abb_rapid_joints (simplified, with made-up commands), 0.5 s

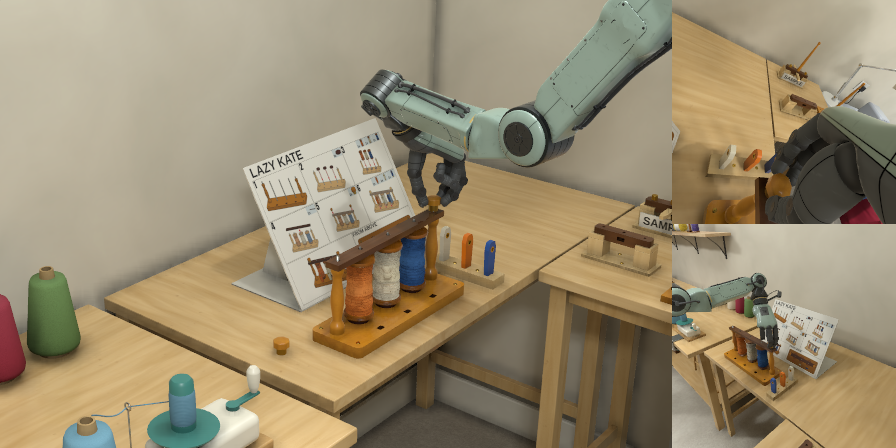R joints -8 30 65 -36 -108 106, 643 -42 200, 0 0 -100, -26 -97 0, 22, tips 19 33 148, 31 75 149, 7 74 149, -14 52 67. Torso joints 832. Base. Camera -879 1332 1013, 74 -55 -39, -59 -80 1
MoveAbsJ [-8.1,30.4,64.8,-35.6,-107.9,105.5], v10, fine, tool0;
g_MoveTo 22.4;
Set_thumb [18.7,33.2,148.3];
Set_index [30.7,75.4,149.3];
Set_middle [7.4,74.0,149.2];
Set_ring [-13.6,52.1,67.0];
Set_torso [832.0];
Set_base [0.0,0.0,0.0];

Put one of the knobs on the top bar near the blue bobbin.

MoveAbsJ [-7.5,18.2,84.2,-35.8,-91.1,71.0], v200, fine, tool0;
g_MoveTo 30.8;
Set_thumb [18.7,28.0,148.3];
Set_index [30.5,78.7,149.3];
Set_middle [7.4,78.8,149.6];
Set_ring [-13.6,52.2,67.0];
Set_base [-0.2,0.0,0.0];
